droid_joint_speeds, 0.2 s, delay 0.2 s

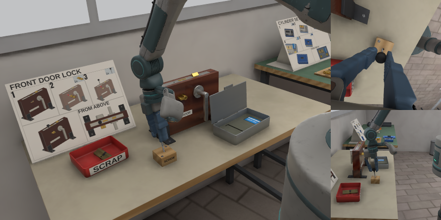R joints -14 60 88 -2 40 -79, 588 133 875, -13 -6 -99, -99 -8 13, 23. Torso joints 326. Camera -143 516 1379, 79 -43 -44, -51 -86 -7

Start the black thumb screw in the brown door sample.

[0.12, -0.27, -0.08, 0.00, 0.30, -0.77, 1.00, 0.000]
